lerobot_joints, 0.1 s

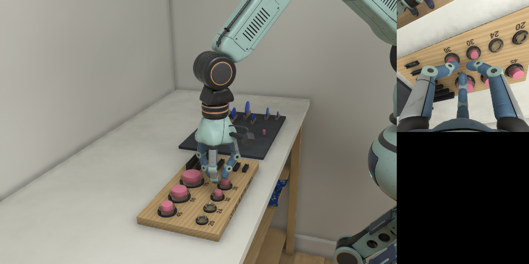R joints -38 37 94 -8 43 4, 402 337 65, 0 0 -100, 76 64 0, 19, tips 0 -17 147, 15 8 147, -15 9 147. Torso joints 256. Base. Camera 122 1093 504, 36 -85 -38, -93 -38 -4
{"j1.pos": -38.4, "j2.pos": 36.7, "j3.pos": 93.6, "j4.pos": -8.0, "j5.pos": 43.0, "j6.pos": 3.8, "grip.pos": 13, "thumb_x.pos": 0.0, "thumb_y.pos": -17.4, "thumb_z.pos": 147.2, "index_x.pos": 14.6, "index_y.pos": 8.4, "index_z.pos": 146.6, "middle_x.pos": -15.5, "middle_y.pos": 8.8, "middle_z.pos": 146.5, "t1.pos": 255.9, "forward.pos": 0.0, "left.pos": 0.0, "turn_left.pos": 0.0}

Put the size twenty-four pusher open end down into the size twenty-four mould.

{"j1.pos": -33.5, "j2.pos": 34.6, "j3.pos": 96.3, "j4.pos": -7.4, "j5.pos": 42.1, "j6.pos": -1.4, "grip.pos": 13, "thumb_x.pos": 0.0, "thumb_y.pos": -17.6, "thumb_z.pos": 147.2, "index_x.pos": 15.6, "index_y.pos": 8.4, "index_z.pos": 146.6, "middle_x.pos": -15.3, "middle_y.pos": 8.4, "middle_z.pos": 146.5, "t1.pos": 255.9, "forward.pos": 0.0, "left.pos": 0.0, "turn_left.pos": 0.0}
